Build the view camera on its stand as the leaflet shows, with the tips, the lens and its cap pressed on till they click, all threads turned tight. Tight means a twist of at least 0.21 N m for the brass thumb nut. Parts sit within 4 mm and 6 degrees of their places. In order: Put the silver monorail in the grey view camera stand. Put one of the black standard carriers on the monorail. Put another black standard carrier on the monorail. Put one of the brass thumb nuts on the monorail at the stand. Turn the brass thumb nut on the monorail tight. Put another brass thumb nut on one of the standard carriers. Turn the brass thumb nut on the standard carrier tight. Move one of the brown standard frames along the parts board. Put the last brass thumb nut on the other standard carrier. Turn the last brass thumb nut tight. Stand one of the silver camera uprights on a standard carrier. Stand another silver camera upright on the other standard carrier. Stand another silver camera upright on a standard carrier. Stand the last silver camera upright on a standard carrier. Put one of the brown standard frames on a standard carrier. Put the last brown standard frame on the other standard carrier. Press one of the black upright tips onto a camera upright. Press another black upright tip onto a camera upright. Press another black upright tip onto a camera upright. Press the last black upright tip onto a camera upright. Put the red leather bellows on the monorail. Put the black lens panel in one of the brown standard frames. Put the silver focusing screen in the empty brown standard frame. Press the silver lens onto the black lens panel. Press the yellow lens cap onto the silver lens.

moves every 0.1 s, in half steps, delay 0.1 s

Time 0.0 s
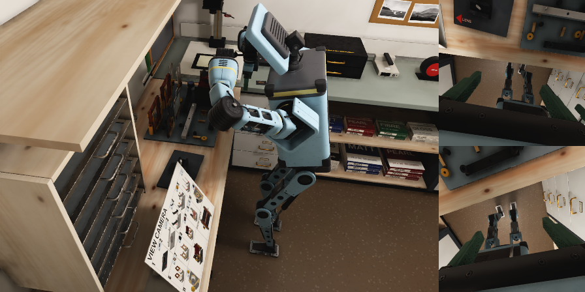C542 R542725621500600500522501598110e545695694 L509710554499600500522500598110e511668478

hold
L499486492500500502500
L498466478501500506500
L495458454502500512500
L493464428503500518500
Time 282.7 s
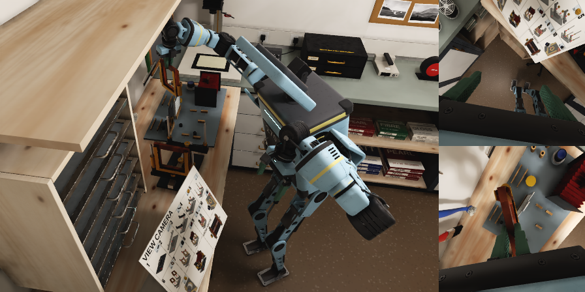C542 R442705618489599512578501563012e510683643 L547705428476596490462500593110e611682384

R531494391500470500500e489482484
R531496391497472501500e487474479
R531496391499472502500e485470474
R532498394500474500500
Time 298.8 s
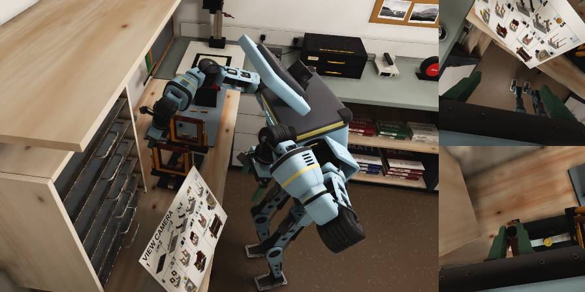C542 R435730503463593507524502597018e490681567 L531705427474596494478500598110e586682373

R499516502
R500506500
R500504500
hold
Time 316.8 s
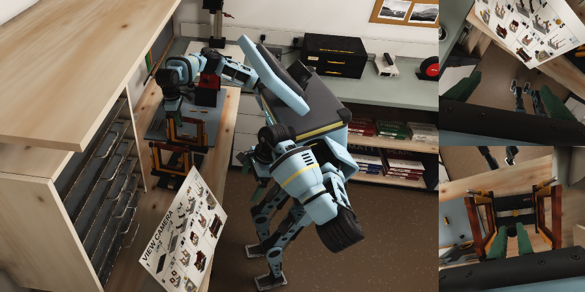C542 R466715518518598497488499401018e492677586 L530705427474596494478500598110e586682373

R516500463
R505498489
hold
hold
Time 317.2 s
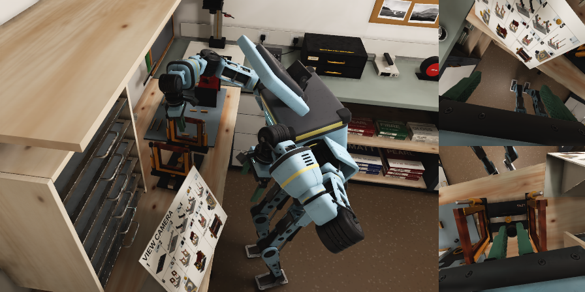C542 R468715513518598497489499401018e491677583 L530705427474596494478500598110e586682373

hold
hold
B500502498
B499508491
B499516482
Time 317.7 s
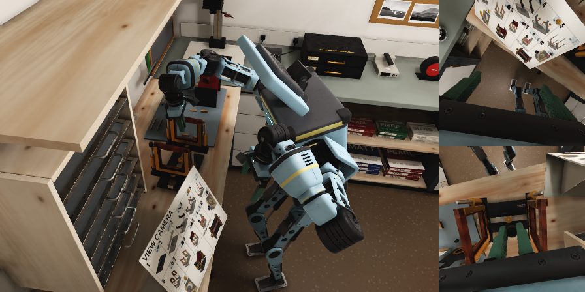C542 R469715514518598496488499401018e493677583 L530705427474596494479500598110e585682372

B499523474
B499528468
B499530466
B499530466
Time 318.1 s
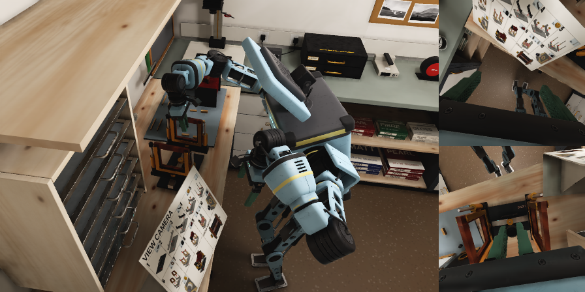C542 R472715514517598495479499402018e502677581 L525705422474596497488500599110e575682362

B498526469
B499521476
B499513485
B500505494
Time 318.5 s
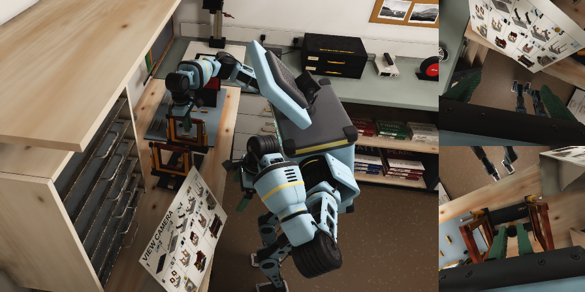C542 R475715513517598494472499404018e510677578 L521705417474596499495500600110e566682355

hold
hold
hold
hold
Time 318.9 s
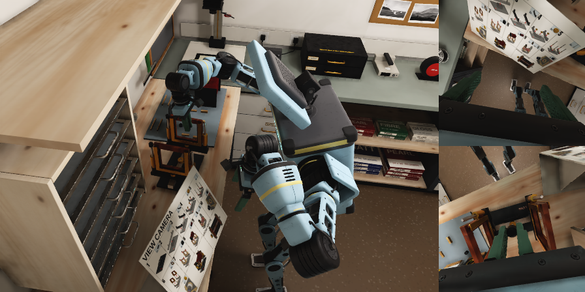C542 R474715514517598494472499404018e509677578 L520705418474596498495500600110e566682355

hold
hold
hold
R506504480
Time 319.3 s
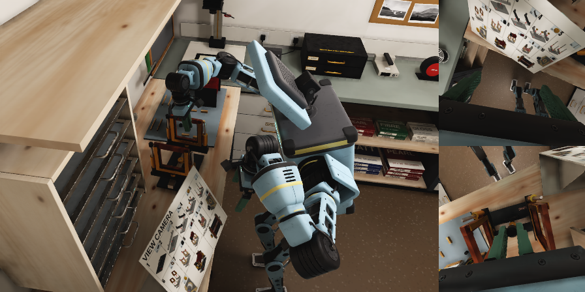C542 R474715514517598494472499404018e509677578 L520705418474596499495500600110e566682355

R511506457500498500500
R515510439500496500500
R515514433500496500500
R515518439500494500500e492502453
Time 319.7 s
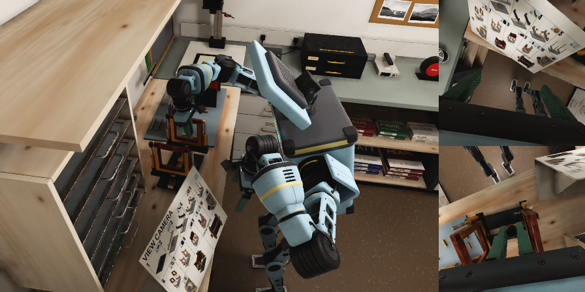C542 R477717502517598494474499404018e507678570 L520705418474596499495500600110e566682355

R514520449500494500500e493500457
R511522461500496500500e494506469
R508526475500496500500e494512479
R503516488e497508492
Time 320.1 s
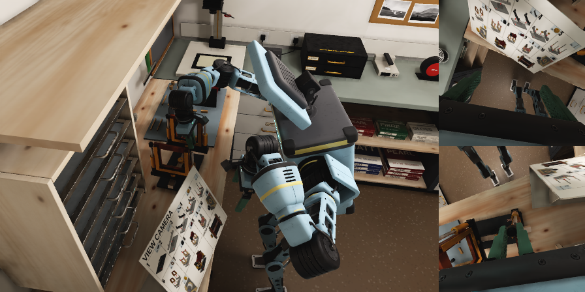C542 R480722493517598495477500403018e506679563 L520705418474596499495500600110e566682355

R500504496e498502496
R500502500
hold
R500502500500500498500
R500514500499500492500
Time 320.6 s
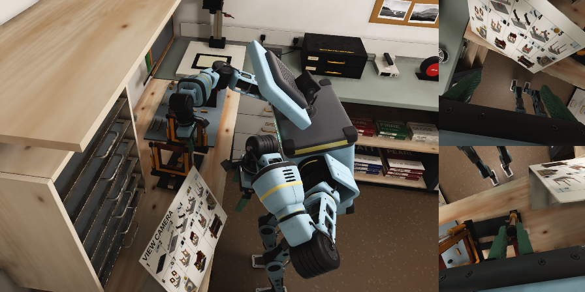C542 R480723492517598495478499403018e506680562 L520705418474596499495500600110e566682355

R502526500497500490500
R500526500499500492500
R500520500
R500512500
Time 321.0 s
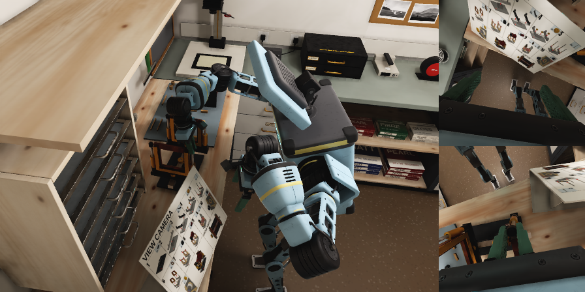C542 R480728492523597494478500403018e505684562 L520705418474596499495500600110e566682355

hold
R500504500
hold
R500506500
R500514500
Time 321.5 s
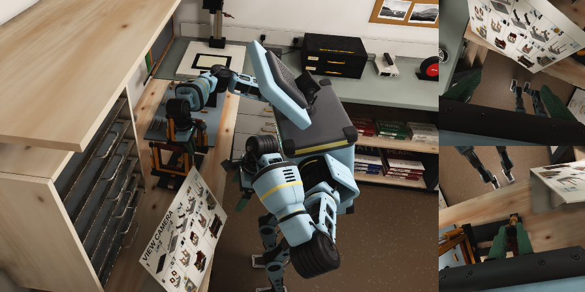C542 R480728492523597494478500403018e505684562 L520705418474596499495500600110e566682355

R500524500
R500530502500500498500e498510504
R500532502
R500532502
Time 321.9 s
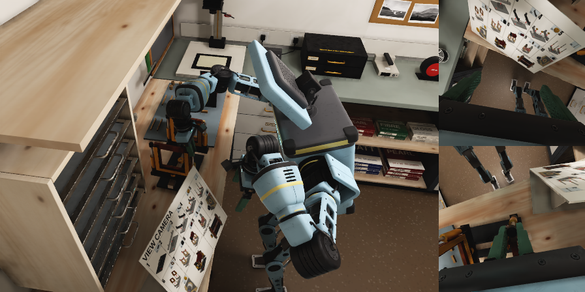C542 R480730492524597493478499403018e505685562 L521705418474596499495500600110e566682355

R500530502
R498518502
R500508502
R500506500
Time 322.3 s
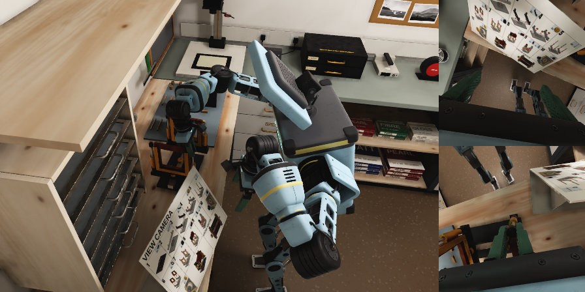C542 R480730492524597494478499403018e504685562 L520706418474597499495500600110e566682355

hold
hold
hold
R500506502500500500518
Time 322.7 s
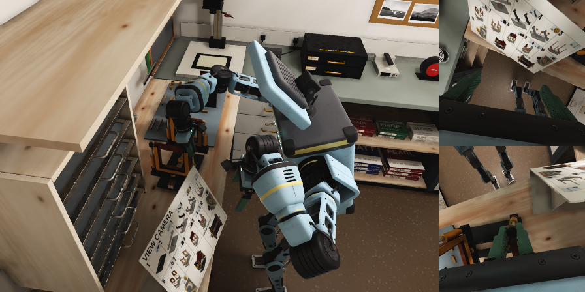C542 R480730492524597494478499403018e504685562 L520705418474596499495500600110e566682355

hold
hold
hold
R500496500
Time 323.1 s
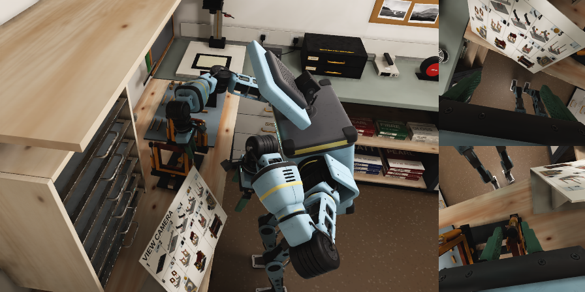C542 R480731492524597494478499403036e504685562 L520705418474596499495500600110e566682355

R500482500
R500462500
R500444500e509468491
R500436504502504500500
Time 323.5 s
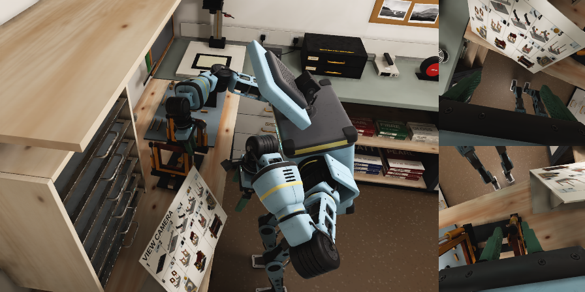C542 R480723493524597494478499403036e505681561 L520705418474596499495500600110e566682355

R494450526506524502500
R488474551512546503500
R483488569514558505500e514478555
R482496575513564507500e517478562
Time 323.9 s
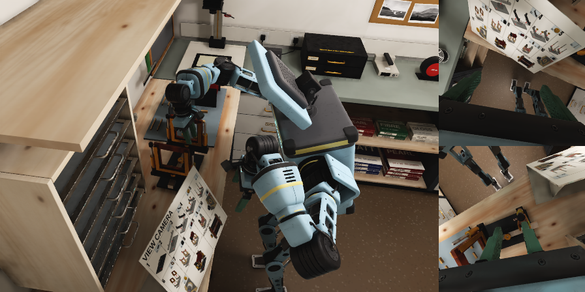C542 R478716502520598495450505413036e508676569 L520705418474596499495500600110e566682355

R482500575514566505500e519482560
R482498575512568505500
R482502579511568507500
R479500585511568507500
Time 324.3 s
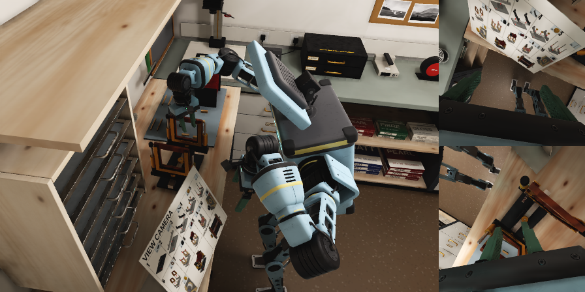C542 R474715519512599496414509450036e513673582 L520705418474596499495500600110e566682355

R479502589510568507500e530488558
R479502591508566507500
R479502595508568507500
R478504597506568506500
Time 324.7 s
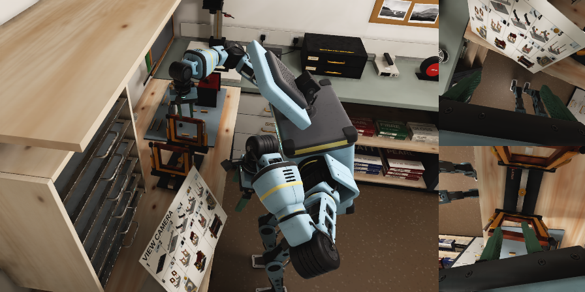C542 R469716539506600497400506500036e519671595 L520705418474596499495500600110e566682355

R476504596503568508500e532500553
R476504596503566508500e534500547
R479504595503568508500e533502543
R479506595501568508500
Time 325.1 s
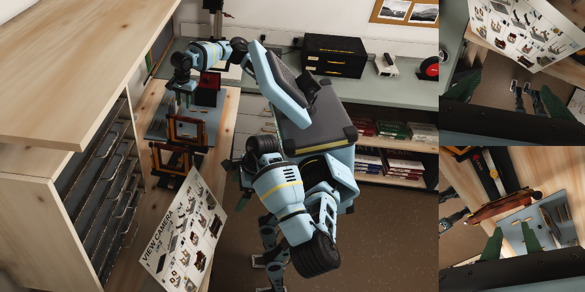C542 R465717558500600498410501544036e525672604 L520705418474596499495500600110e566682355

R479504591499568510500
R479504589499568510500
R479508585499568508500
R480508581497568510500e522506524
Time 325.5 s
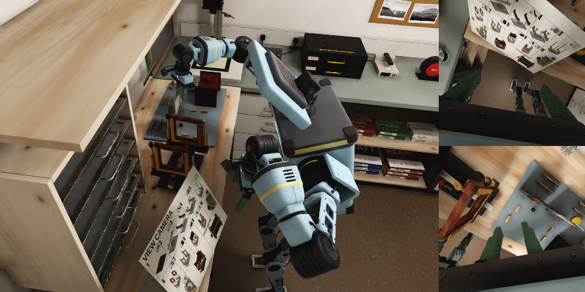C542 R460718580491600500450496587036e532675614 L520705418474596499495500600110e566682355

R482510581495566510500e526504524
R482512581493566510500
R481522583493564510500
R482538579493556510500
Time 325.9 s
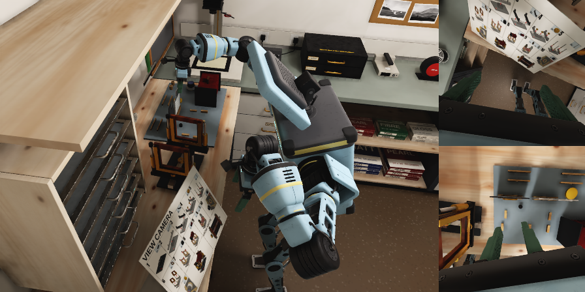C542 R456721598485599501498499600036e537678619 L520705418474596499495500600110e566682355

R488568549496534506500
R495594516e505532514
R498606500e501530510
R500606498
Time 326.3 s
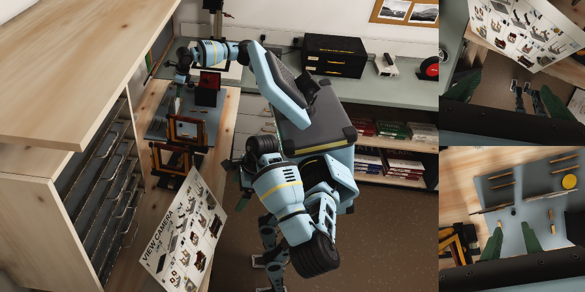C542 R454739605482598502514501599036e538685623 L520705418474596499495500600110e566682355

R502610500
R500604500
R500600500e488528497
R500588498e490530497
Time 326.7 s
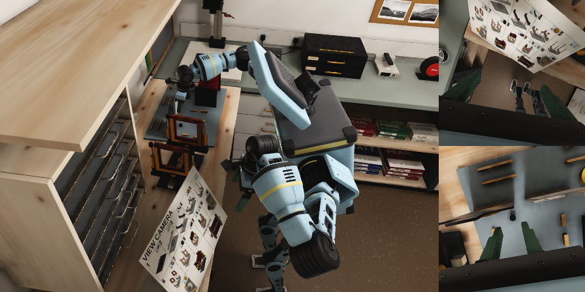C542 R454763605483598502513500599036e536693623 L520705418474596499495500600110e566682355

R500572498e492536499
R502556500
R500528500
R500508500
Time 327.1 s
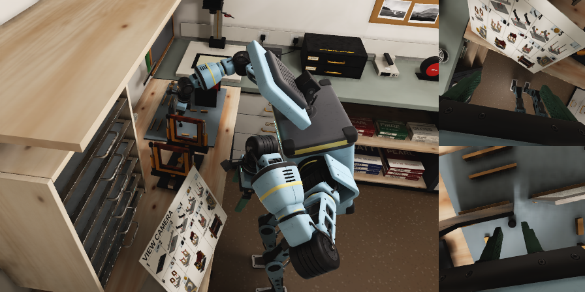C542 R454775605483598502514500599036e534698623 L520705418474596499495500600110e566682355

hold
hold
R498524500
R498548500
R500552500
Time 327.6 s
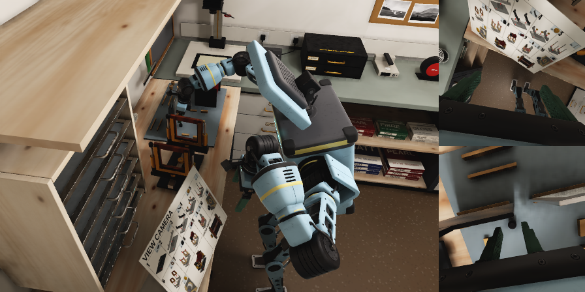C542 R454777605482598502514500599036e534699622 L520705418474596499495500600110e566682355

R500536500
R500520500
hold
hold
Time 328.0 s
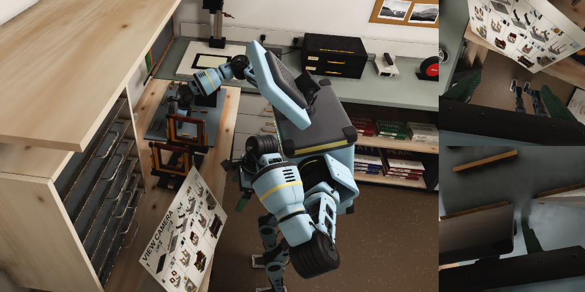C542 R454785605483598502514500599036e532703621 L520705418474596499495500600110e566682355

hold
R500500500500500500464
hold
hold
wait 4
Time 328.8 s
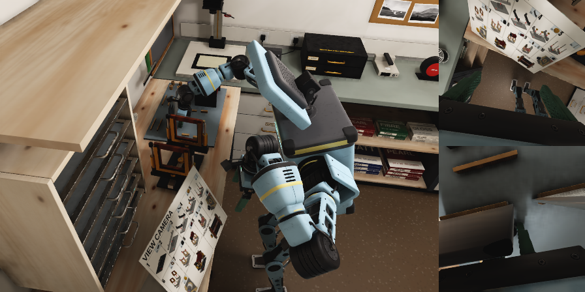C542 R454785605483598502514500599018e532703621 L520705418474596499495500600110e566682355

hold
R500490500
R500472500
R500452500
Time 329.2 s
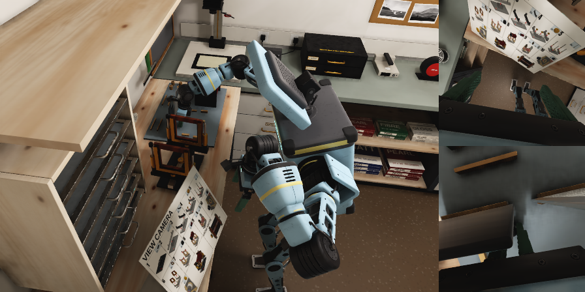C542 R454784605483598502514500599018e533702622 L520705418474596499495500600110e566682355

R500436500
R500422500e510468505
R500408500e514462505
R500398500e512460503
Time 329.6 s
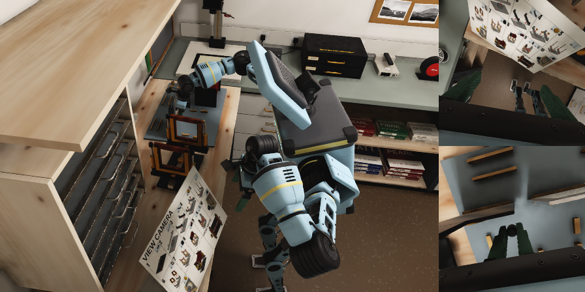C542 R454768605482598502513500599018e535698623 L520705418474596499495500600110e566682355

R500396500
R500394498
R502396496
R509400485500502500500
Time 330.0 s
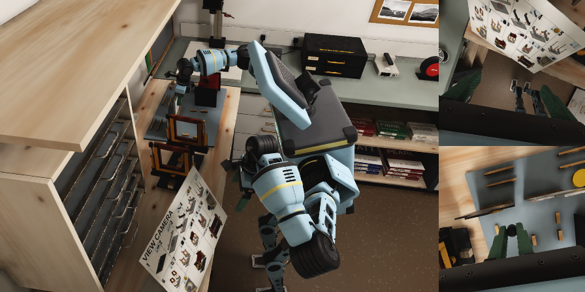C542 R454743604482598502513501599018e538688624 L520705418474596499495500600110e566682355

R519408465e506462494
R530420446500504500500
R540436429
R546452421500504498500
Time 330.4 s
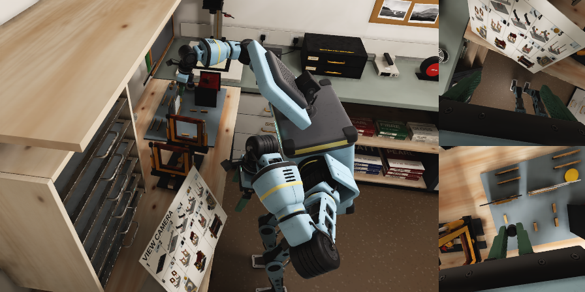C542 R460725593482598502516501599018e540681623 L520705418474596499495500600110e566682355

R549460416500504498500
R549470412500504500500e501470488
R551476412500504500500
R553482410498504500500
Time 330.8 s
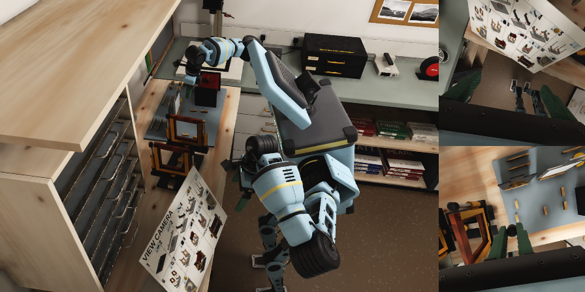C542 R471717574482598503519500598018e540675620 L520705418474596499495500600110e566682355

R553488410498504498500
R551492410500504498500e484468471
R551496408500504500500
R551504412498504500500
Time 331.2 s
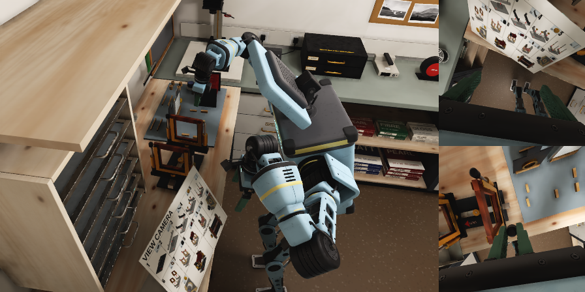C542 R483715554482598504522500598018e537669614 L520705418474596498495500600110e566682355

R546510421498504500500
R533522442
R516538471e487498485
R505538492
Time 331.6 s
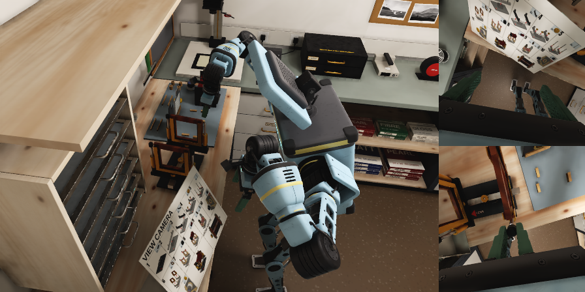C542 R490720541482598504524500597018e532666609 L520705418474596499495500600110e566682355

hold
R500504502
hold
hold
R498512500
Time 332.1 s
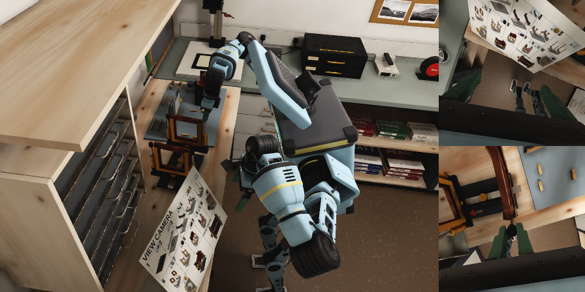C542 R490723541482598503524501597018e532667609 L520705418474596499495500600110e566682355

R496526500
R498528500
R500520500
R500510500
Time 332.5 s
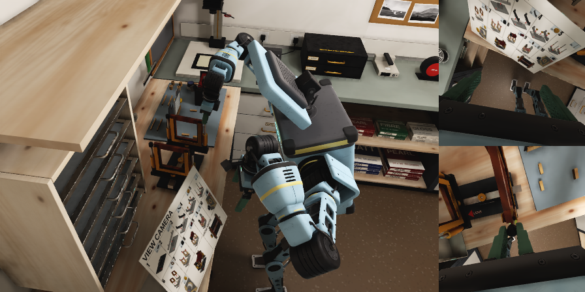C542 R490728541483598504524501597018e531669609 L520705418474596499495500600110e566682355

hold
hold
hold
R500514500
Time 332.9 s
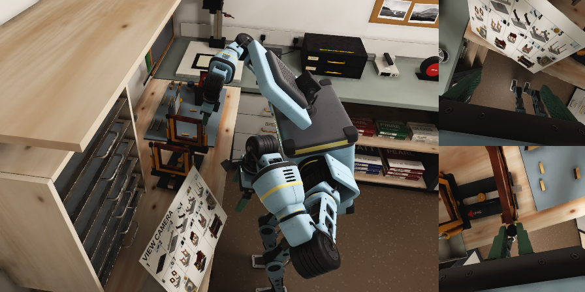C542 R490728541482598504524501597018e531669609 L520705418474596499495500600110e566682355

R502524500
R502528502
R502530502
R502528502
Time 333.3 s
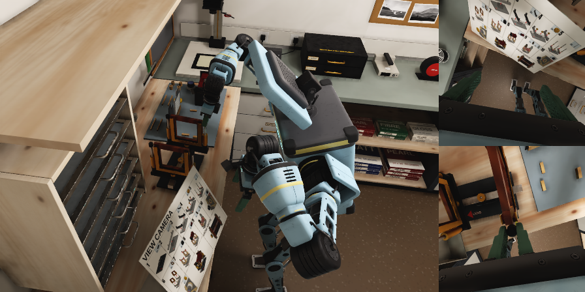C542 R490730541481598503524501597018e530670609 L521705418474596499495500600110e566682355

hold
R500516504
R500508504
R500504502
